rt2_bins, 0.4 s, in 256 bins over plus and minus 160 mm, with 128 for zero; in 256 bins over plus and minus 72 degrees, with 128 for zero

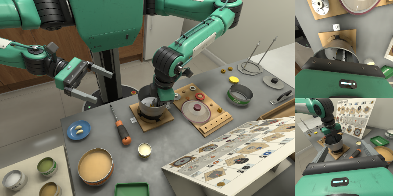R 510 -168 182, 63 73 -26, 76 -65 0, 110. L 581 24 62, 0 0 -100, 96 -27 0, 8. Base. Camera 906 -230 550, -58 35 -74, 46 89 6

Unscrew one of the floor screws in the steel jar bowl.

0 128 128 128 128 128 128 0 128 128 128 128 128 214 255 128 128 128
